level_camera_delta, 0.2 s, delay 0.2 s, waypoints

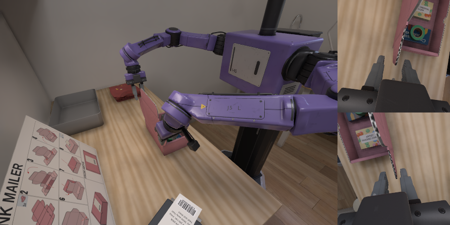R -166 374 696, 10 97 -22, -91 0 -41, 26. L -24 398 412, -21 89 41, 87 -3 50, 37. Base. Camera 550, -3 57 82, 100 5 0

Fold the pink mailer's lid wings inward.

R500514496500495500500 L495513505500505500489 B500500500
